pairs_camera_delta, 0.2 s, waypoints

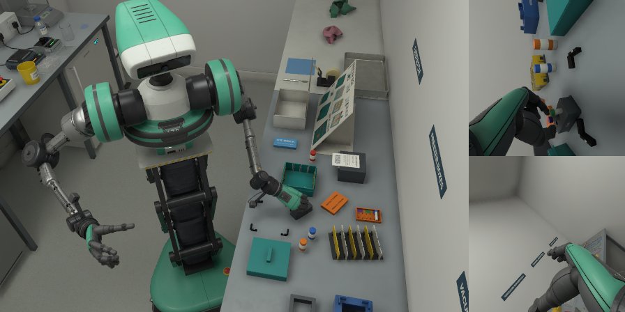R -312 233 1114, 98 -4 -21, -17 49 -85, 96, tips 15 -12 123, 21 106 124, 4 106 125, -13 107 122, -28 104 102. L 271 193 1604, 64 16 75, -57 -55 60, 11, tips 15 -29 124, 15 -66 126, 6 -43 73, -10 -40 65, -22 -39 59. Base. Camera 1329, -4 -71 -70

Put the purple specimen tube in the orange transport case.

R: position x=+0 y=+0 z=+0 | L: position x=-1 y=+2 z=+2 rotation rx=-0.2 ry=+0.0 rz=+0.2 grip=-2 thumb thumb_x=+0 thumb_y=-2 thumb_z=+0 index index_x=+0 index_y=+0 index_z=+0 middle middle_x=+0 middle_y=+0 middle_z=-1 ring ring_x=+0 ring_y=+0 ring_z=-1 little little_x=+0 little_y=+0 little_z=-1 | base forward=+0 left=+0 turn_left=+0.0
